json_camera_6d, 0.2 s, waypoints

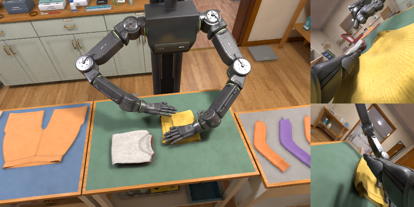R 29 59 1069, 41 58 70, 91 -28 -30, 24, tips 46 87 63, 22 118 85, 4 129 86, -14 121 82, -34 104 70. L 119 176 1033, -28 67 68, 93 2 37, 25, tips 46 -87 62, 22 -121 81, 4 -129 86, -15 -122 82, -34 -103 71. Base. Camera 1695, -4 -64 -77
{"right": {"position": [0.029, 0.059, 1.069], "rotation": [-0.023, -0.765, 0.644, 0.912, -0.280, -0.300], "gripper": 0.024, "thumb": [0.046, 0.087, 0.063], "index": [0.022, 0.118, 0.085], "middle": [0.004, 0.129, 0.086], "ring": [-0.014, 0.121, 0.082], "little": [-0.034, 0.104, 0.070]}, "left": {"position": [0.119, 0.176, 1.033], "rotation": [-0.233, -0.740, 0.630, 0.930, 0.020, 0.367], "gripper": 0.025, "thumb": [0.046, -0.087, 0.062], "index": [0.022, -0.121, 0.081], "middle": [0.004, -0.129, 0.086], "ring": [-0.015, -0.122, 0.082], "little": [-0.034, -0.103, 0.071]}, "base": [0.000, 0.000, 0.000]}

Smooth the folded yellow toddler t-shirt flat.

{"right": {"position": [0.029, 0.059, 1.069], "rotation": [-0.023, -0.764, 0.644, 0.912, -0.280, -0.300], "gripper": 0.023, "thumb": [0.047, 0.087, 0.062], "index": [0.022, 0.119, 0.083], "middle": [0.004, 0.128, 0.086], "ring": [-0.014, 0.121, 0.083], "little": [-0.034, 0.104, 0.071]}, "left": {"position": [0.113, 0.178, 1.035], "rotation": [-0.233, -0.741, 0.630, 0.927, 0.027, 0.374], "gripper": 0.025, "thumb": [0.047, -0.087, 0.062], "index": [0.022, -0.120, 0.081], "middle": [0.004, -0.128, 0.086], "ring": [-0.015, -0.121, 0.082], "little": [-0.034, -0.103, 0.071]}, "base": [0.000, 0.000, 0.000]}
